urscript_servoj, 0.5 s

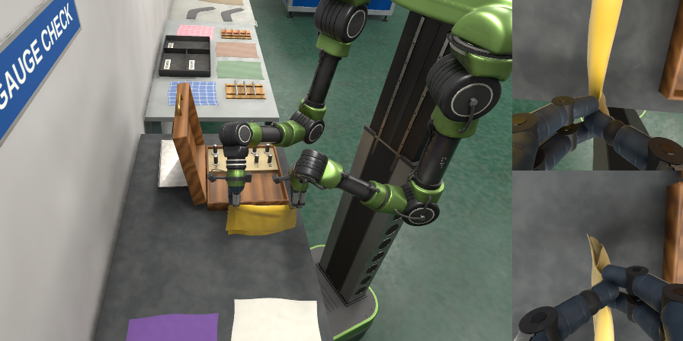R joints -14 3 110 32 -89 131, 486 -56 170, 0 0 -100, -35 -94 0, 0, tips 0 8 140, 12 12 145, -12 12 145. L joints -30 -12 126 41 -102 113, 306 12 172, 0 -2 -100, -35 -94 2, 0, tips 0 -2 140, 12 -8 144, -12 -5 145. Torso joints 781. Base. Camera 839 647 1015, -38 -64 -66, -89 45 7
servoj([-0.2378, 0.0606, 1.9229, 0.5651, -1.5448, 2.2831]) # right
rq_move(255) # right
set_thumb([0.000, 0.008, 0.140]) # right
set_index([0.012, 0.012, 0.145]) # right
set_middle([-0.012, 0.012, 0.145]) # right
servoj([-0.5309, -0.2095, 2.2041, 0.7126, -1.7776, 1.9758]) # left
rq_move(255) # left
set_thumb([0.000, -0.002, 0.140]) # left
set_index([0.012, -0.008, 0.144]) # left
set_middle([-0.012, -0.005, 0.145]) # left
set_torso([0.781])
set_base([0.000, 0.000, 0.0000])

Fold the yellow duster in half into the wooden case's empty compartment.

servoj([-0.2563, 0.0694, 1.9113, 0.5544, -1.5348, 2.2952]) # right
set_thumb([0.000, 0.018, 0.134]) # right
set_index([0.012, 0.001, 0.141]) # right
set_middle([-0.012, 0.001, 0.141]) # right
servoj([-0.5010, -0.2164, 2.2066, 0.7256, -1.7896, 1.9528]) # left
set_thumb([0.000, -0.012, 0.135]) # left
set_index([0.012, -0.001, 0.140]) # left
set_middle([-0.012, 0.008, 0.139]) # left
set_base([-0.024, -0.090, -0.0002])
